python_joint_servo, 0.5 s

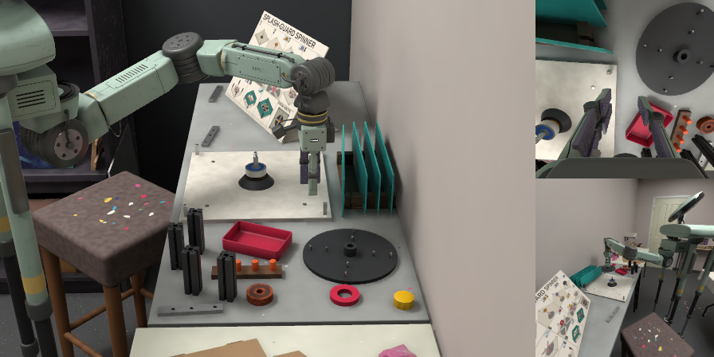R joints -15 105 87 88 -105 -94 -47, 701 -277 106, 0 0 -100, -45 -89 0, 43. Torso joints 618. Base. Camera -118 -1516 908, 44 77 -47, 86 -50 -2
arm.servo_j([-0.267, 1.834, 1.513, 1.543, -1.834, -1.637, -0.823])
arm.gripper.move(0.043)
torso.move(0.618)
base.move(0.000, 0.000, 0.000)

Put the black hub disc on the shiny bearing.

arm.servo_j([0.066, 1.787, 1.579, 1.229, -1.775, -1.632, -0.731])
